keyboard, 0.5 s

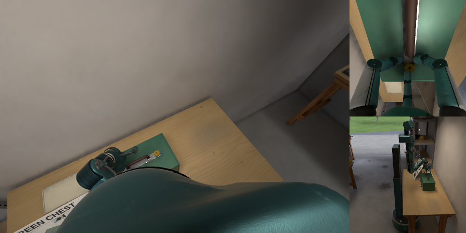R -231 703 181, 0 100 0, -1 0 -100, 35, tips 0 -23 152, 21 12 152, -26 15 154. Base. Head -26 57. Camera 876, 0 84 54, 100 0 0

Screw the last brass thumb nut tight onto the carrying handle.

> a2 s16 q17 x4 thumb 0 -1 1 B 0 0 -0.1
